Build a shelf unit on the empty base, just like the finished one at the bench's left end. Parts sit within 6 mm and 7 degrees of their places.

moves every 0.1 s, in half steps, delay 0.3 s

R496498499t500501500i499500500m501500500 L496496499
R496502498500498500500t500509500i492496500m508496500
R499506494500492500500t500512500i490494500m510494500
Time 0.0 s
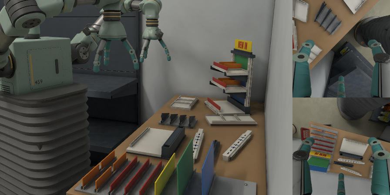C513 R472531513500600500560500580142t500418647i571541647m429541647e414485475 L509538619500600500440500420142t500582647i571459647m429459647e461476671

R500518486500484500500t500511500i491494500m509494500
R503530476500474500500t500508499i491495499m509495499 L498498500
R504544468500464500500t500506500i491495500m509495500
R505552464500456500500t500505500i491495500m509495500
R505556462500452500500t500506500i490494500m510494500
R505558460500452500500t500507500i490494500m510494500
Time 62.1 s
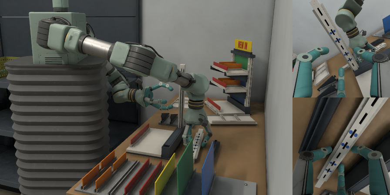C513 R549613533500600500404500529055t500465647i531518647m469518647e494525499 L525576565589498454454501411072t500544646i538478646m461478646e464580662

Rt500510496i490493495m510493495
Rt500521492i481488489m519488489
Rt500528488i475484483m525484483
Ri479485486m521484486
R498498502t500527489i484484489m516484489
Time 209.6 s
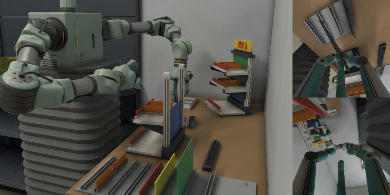C513 R489545544536505593433432530036t500474646i522513647m478513647e419538439 L536581588489596475597505477000t500509646i506496646m495496646e525503667

L461444471462482527500
L461444471464482528500
L463446471464482530500
L463446473464484530500
L461446471464486530500e481516524
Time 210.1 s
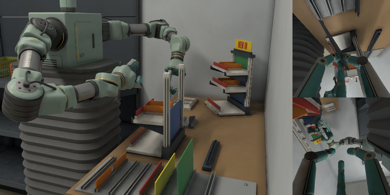C513 R489544547536500593434429525036t500474646i522513647m478513647e420542441 L528569580478581446597519488000t500509646i506496646m495496646e518507679

R498498500 L461444473466486532500e481518522
L461446471466486532500
L461446471465488534500
L461448471465490534500
L462446469465490534500
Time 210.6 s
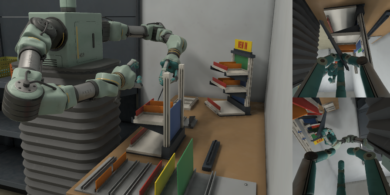C513 R489544547536500593434429525036t500474646i522513647m478513647e419542441 L520557574470559425592537492000t500509646i506496646m495496646e514511684

L462446469465492534500
L460446469465492536500
L461446471467494536500
L461450471469496534500
L465454473472498531500
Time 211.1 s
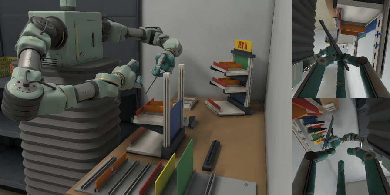C513 R489544547536500593434429525036t500474646i522513647m478513647e419542441 L513547568465534413583555488000t500509646i506496646m495496646e512517686

L473464478477498525500
L480472485484498518500
hold
L494490497496500503500
L496496499
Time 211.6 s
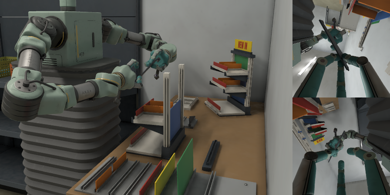C513 R489544547536500593434429525036t500474646i522513647m478513647e419542441 L506536562463506407569569477000t500509646i506496646m495496646e510526684

hold
hold
hold
hold
hold
